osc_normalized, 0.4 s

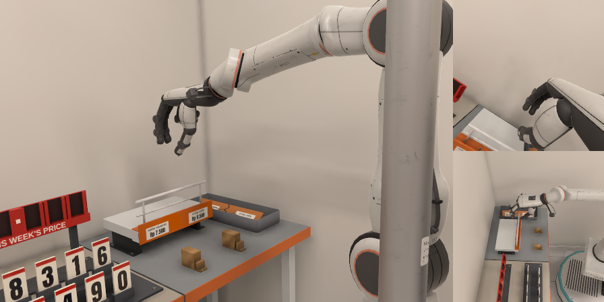R 682 92 281, 40 9 -91, 88 22 41, 39, tips 21 36 177, 33 97 178, 9 97 178, -14 57 94, -30 56 85. Camera -350 569 474, 83 -52 -19, -53 -84 -4

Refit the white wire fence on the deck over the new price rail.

done
